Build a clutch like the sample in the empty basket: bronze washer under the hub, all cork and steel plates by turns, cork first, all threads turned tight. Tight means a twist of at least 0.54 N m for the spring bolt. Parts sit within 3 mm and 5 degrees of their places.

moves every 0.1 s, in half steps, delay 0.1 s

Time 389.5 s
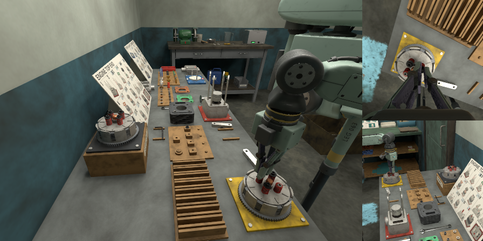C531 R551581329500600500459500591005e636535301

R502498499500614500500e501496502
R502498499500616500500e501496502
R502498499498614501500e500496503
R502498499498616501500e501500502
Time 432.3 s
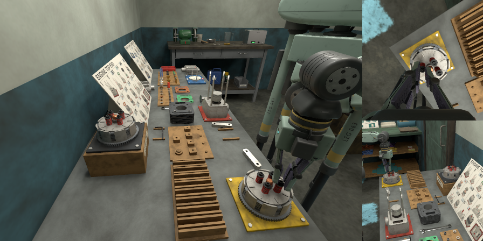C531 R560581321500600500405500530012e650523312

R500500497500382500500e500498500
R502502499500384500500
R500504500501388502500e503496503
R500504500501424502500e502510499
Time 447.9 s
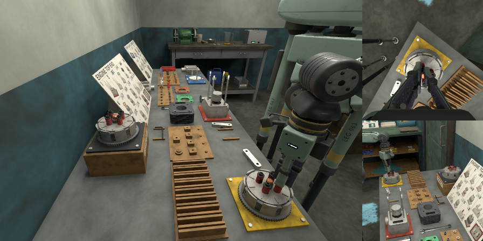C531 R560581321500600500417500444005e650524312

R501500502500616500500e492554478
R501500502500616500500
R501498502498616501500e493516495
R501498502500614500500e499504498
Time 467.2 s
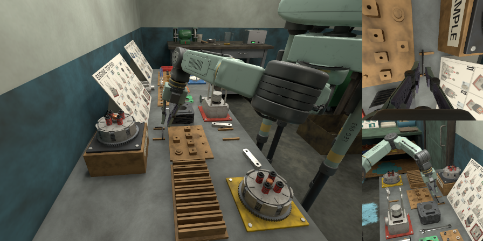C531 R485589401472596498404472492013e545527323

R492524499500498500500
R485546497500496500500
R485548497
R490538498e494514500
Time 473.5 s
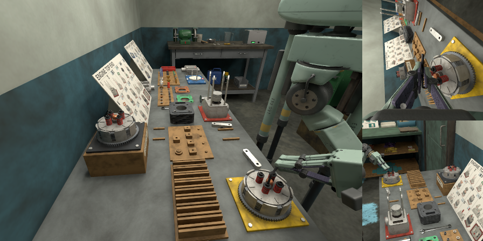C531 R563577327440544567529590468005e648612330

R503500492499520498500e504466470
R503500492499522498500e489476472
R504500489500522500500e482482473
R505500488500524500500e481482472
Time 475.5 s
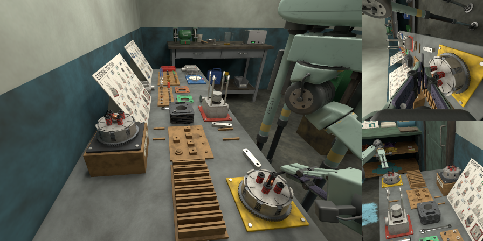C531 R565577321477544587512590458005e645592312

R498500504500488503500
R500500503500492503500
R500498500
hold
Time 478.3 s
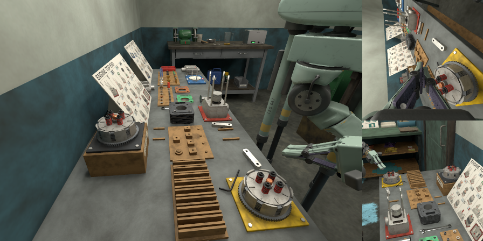C531 R569572333443544569528590466000e664599332

hold
hold
hold
hold
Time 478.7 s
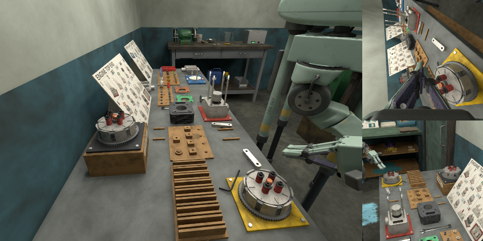C531 R569572333443544569528590466000e664599332

hold
hold
hold
hold
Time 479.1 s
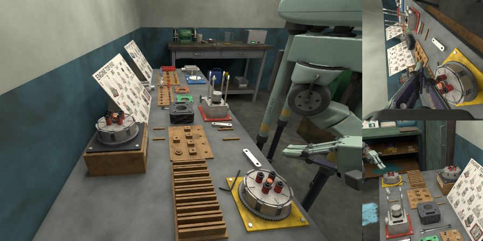C531 R569572333443544569528590466000e664599332

hold
hold
hold
hold
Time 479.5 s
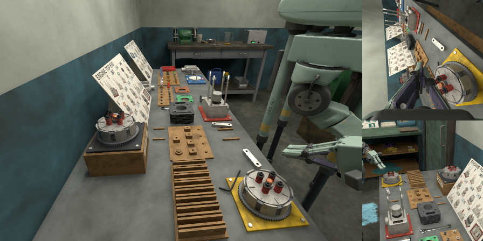C531 R569572333443544569528590466000e664599332

hold
hold
hold
hold
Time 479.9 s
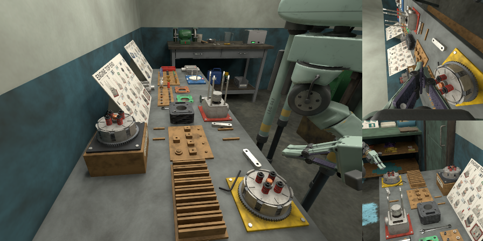C531 R569572333443544569528590466000e664599332

hold
hold
hold
hold
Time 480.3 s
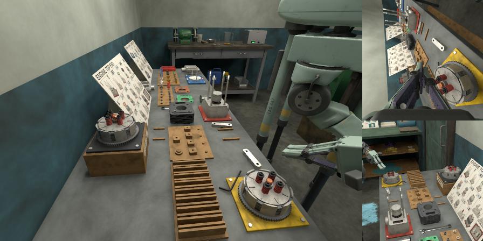C531 R569572333443544569528590466000e664599332

hold
hold
hold
hold
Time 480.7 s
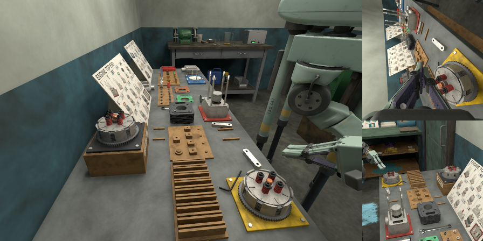C531 R569572333443544569528590466000e664599332

hold
hold
hold
hold
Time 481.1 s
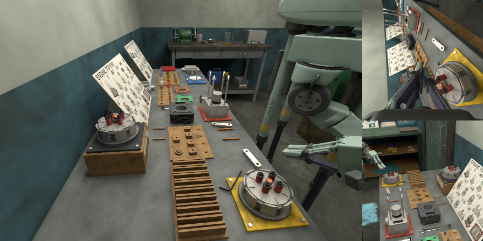C531 R569572333443544569528590466000e664599332

hold
hold
hold
hold
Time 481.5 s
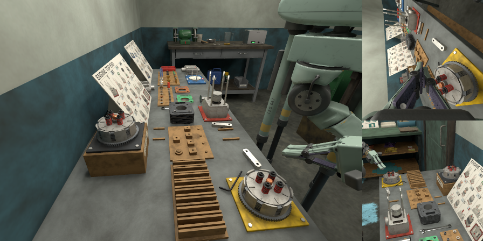C531 R569572333443544569528590466000e664599332

hold
hold
hold
hold
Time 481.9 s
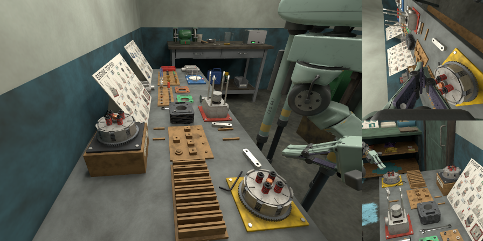C531 R569572333443544569528590466000e664599332

hold
hold
hold
hold
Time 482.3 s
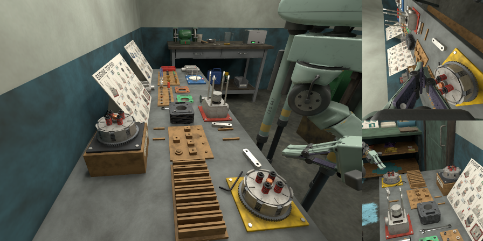C531 R569572333443544569528590466000e664599332

hold
hold
hold
hold
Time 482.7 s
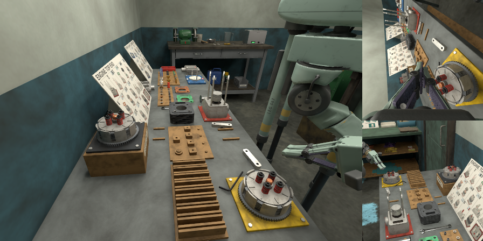C531 R569572333443544569528590466000e664599332

hold
hold
hold
hold
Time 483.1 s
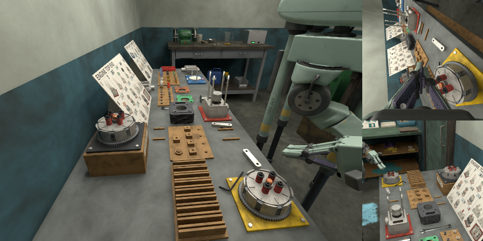C531 R569572333443544569528590466000e664599332

hold
hold
hold
hold
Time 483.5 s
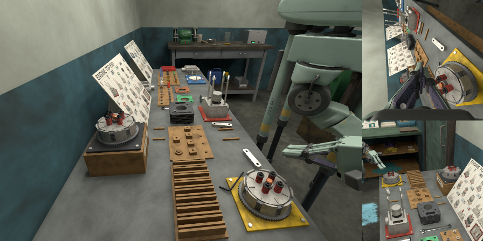C531 R569572333443544569528590466000e664599332

hold
hold
hold
hold
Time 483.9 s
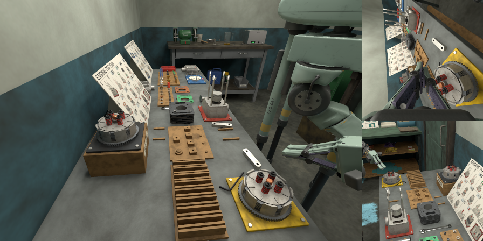C531 R569572333443544569528590466000e664599332

hold
hold
hold
hold
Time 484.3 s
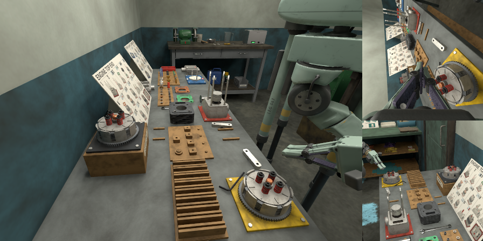C531 R569572333443544569528590466000e664599332

hold
hold
hold
hold
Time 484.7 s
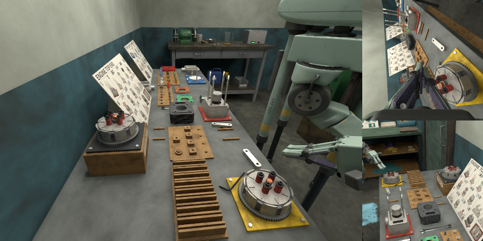C531 R569572333443544569528590466000e664599332

hold
hold
hold
hold
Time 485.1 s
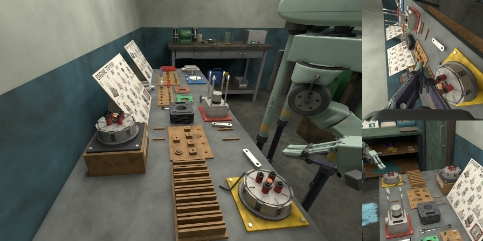C531 R569572333443544569528590466000e664599332

hold
hold
hold
hold
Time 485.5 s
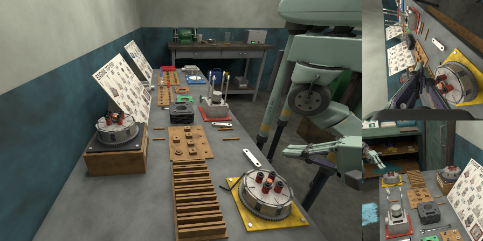C531 R569572333443544569528590466000e664599332

hold
hold
hold
hold
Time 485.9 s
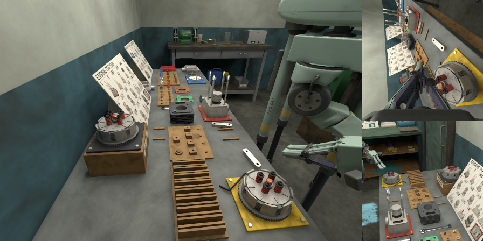C531 R569572333443544569528590466000e664599332

hold
hold
R479504513475498474512
R457508527452494447500e502356414
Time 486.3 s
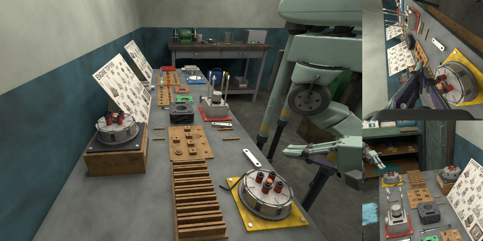C531 R569572333444547568530588465000e664599332

R446510533442492439500e478312398
R445510531442492442500e433318397
R444508533443490446500e379350399
R442506534444488450500e338356415
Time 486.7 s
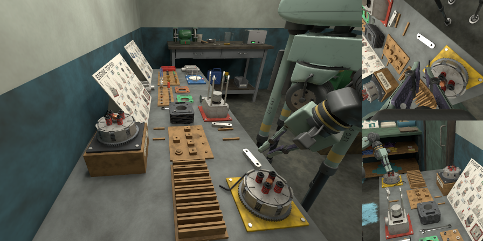C531 R557574340473589537564545438012e657564311

R450516527444490453500e337344448
R463534521445490455500e341346481
R473542515461492470500e382402498
R481542511482496489500e435466501
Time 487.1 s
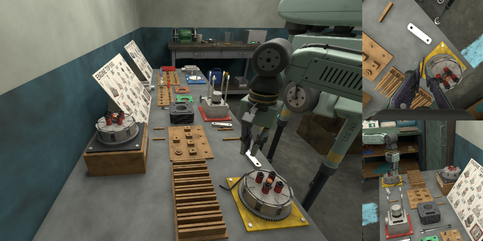C531 R547579345506600497576494435012e623532299

R490540506e478506495
R497538503e498518494
R500528500e502516496
R502512499e504508499
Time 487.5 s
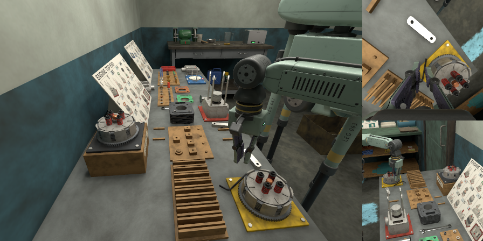C531 R545588347508599493576489437012e614529298

Re503502500
R500500500
hold
hold
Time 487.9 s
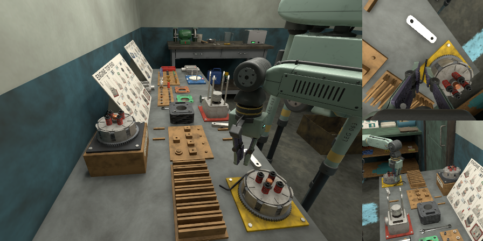C531 R545589346508599493577490437012e614530298

hold
hold
hold
hold
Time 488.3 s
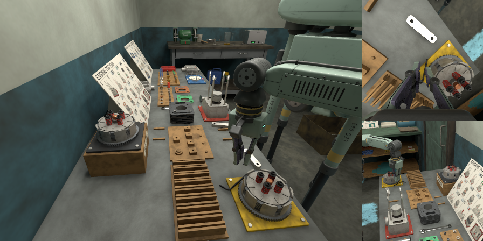C531 R545589346508599493577490436012e614530298

hold
hold
hold
R492500494501476502497
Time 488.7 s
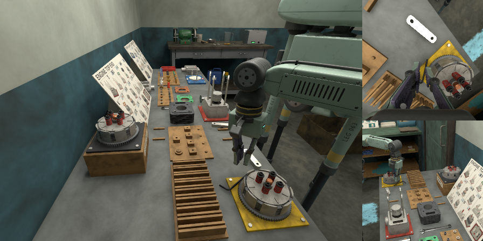C531 R545589346508599493577490436012e614530298

R484498487500450503500e504482505
R480498483501436504500e508474509
R480498483500432506500
R479498481500430506500
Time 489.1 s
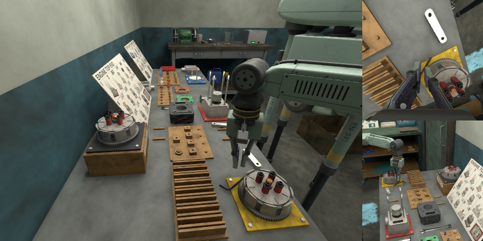C531 R542588343507600496595492470008e615527299

R479500481500430506500e508480506
R476506478501430507500e503502500
R474510475501430507500e499522493
R471514475500432506500
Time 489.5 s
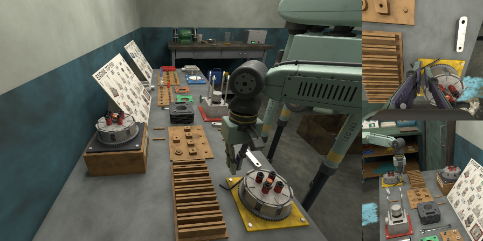C531 R537589339504600499597496522008e616524300

R472516477500438506500
R479514481500450506500
R483510486500462503500
R491506492498480501500
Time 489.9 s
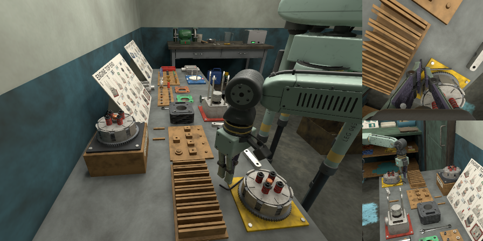C531 R532592334501600500579499561008e615526299

hold
hold
R500498500501500502500
hold
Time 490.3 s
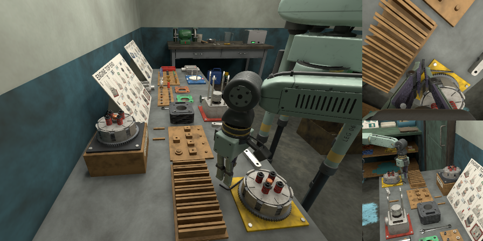C531 R531593334500600500575500566008e614526299

hold
hold
hold
hold
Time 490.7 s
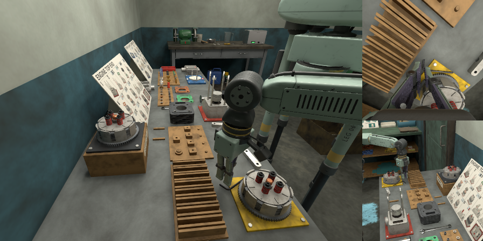C531 R531593334500600500575500566008e615526299

hold
R500512503500506500500
R500522506500512500500e493506498
R498524507500512500500
R500522506500512500500
